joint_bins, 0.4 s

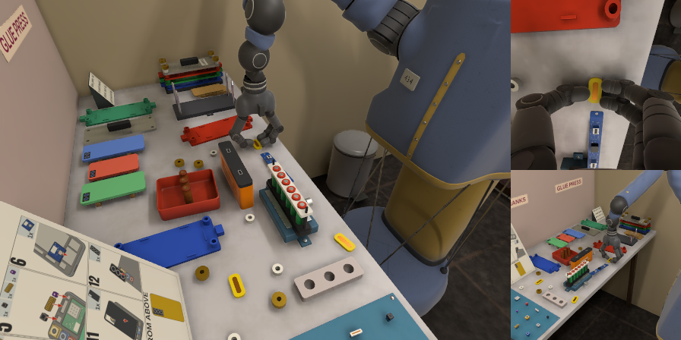R joints 131 33 -126 130 -60 19 1, 585 -145 6, 0 0 -100, -100 1 0, 15, tips 0 -21 158, 15 17 160, -15 17 160. Torso joints 490. Camera 842 524 530, -26 -70 -66, -93 37 -2

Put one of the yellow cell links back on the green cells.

141 129 132 126 125 144 127 0 128 129 128 128 126 128 128 127 128 128
